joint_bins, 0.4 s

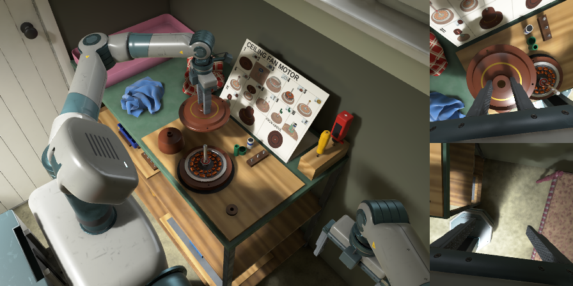R joints -30 125 36 127 -65 73 -127, 448 -336 245, 0 0 -100, 0 -100 0, 128. L joints 94 59 -85 106 -86 97 -147, 572 365 180, 0 0 -100, -26 -97 0, 44. Torso joints 661. Base. Camera 28 -390 1075, 40 51 -76, 79 -62 0

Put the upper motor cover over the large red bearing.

128 128 128 128 128 128 128 255 138 114 129 168 144 127 184 69 128 128 128 128
